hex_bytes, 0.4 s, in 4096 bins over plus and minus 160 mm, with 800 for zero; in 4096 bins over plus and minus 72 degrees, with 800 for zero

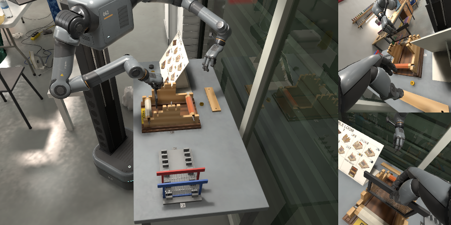R -75 864 1088, -1 97 26, 97 -5 23, 1, tips 16 38 123, 24 57 124, 6 54 125, -14 43 56. L 245 858 1272, 2 99 -12, 65 8 76, 52, tips 17 -12 124, 27 -81 125, 6 -81 125, -13 -40 66. Base. Camera 1105, 0 70 71, 100 0 0

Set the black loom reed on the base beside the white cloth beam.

7A57F89207D7806804FFF80080080080080080080080080080080080080080080080080080075B800800800800800800800800800800800800800800800
